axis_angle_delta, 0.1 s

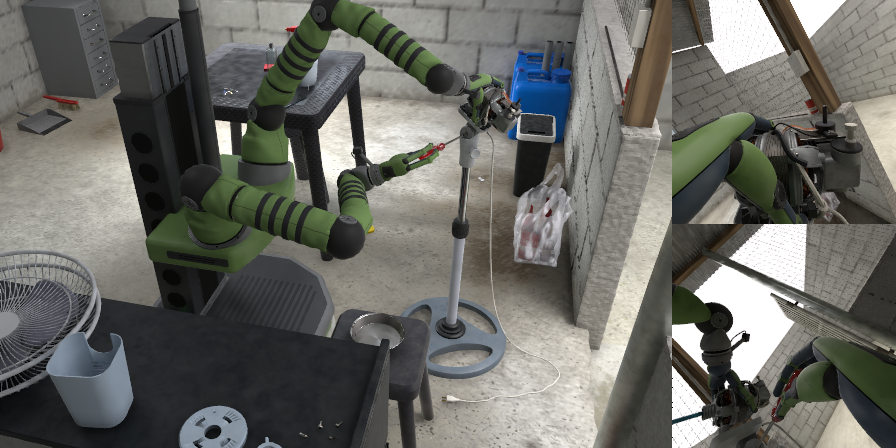R 593 137 862, 71 66 25, 59 -75 31, 12, tips 7 32 146, 23 52 142, 5 67 144. L 744 260 938, 29 38 -88, -46 -75 -47, 83, tips 15 8 143, 23 -95 143, 6 -86 143. Camera 788 -1491 1712, -23 79 -56, 96 26 -3

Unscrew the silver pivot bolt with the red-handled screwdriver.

right position: 0.3 0.4 0.0; rotation: -0.03 0.14 0.99 0.5; gripper: 0.0; thumb: 0.4 2.8 -0.4; index: 0.0 -0.1 0.0; middle: 0.0 -2.5 -1.3
left position: 0.0 -0.1 0.3; rotation: -0.42 -0.73 0.54 0.7; gripper: 6.8; thumb: 0.3 -3.2 0.2; index: -0.2 1.5 0.2; middle: 0.0 1.9 -0.6
